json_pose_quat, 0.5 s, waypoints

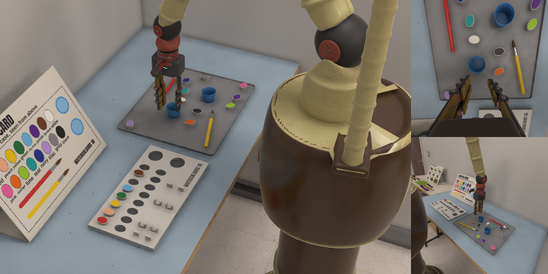R 531 -241 86, 0 1 -100, -99 15 0, 42. Base. Camera 64 1256 1284, 17 -74 -65, -97 -23 1
{"arm": {"position": [0.531, -0.241, 0.086], "rotation": [0.006, -0.653, 0.757, 0.004], "gripper": 0.042}, "base": [0.000, 0.000, 0.000]}

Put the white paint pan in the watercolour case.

{"arm": {"position": [0.524, -0.352, 0.062], "rotation": [0.004, -0.659, 0.752, 0.000]}, "base": [0.000, -0.001, 0.000]}
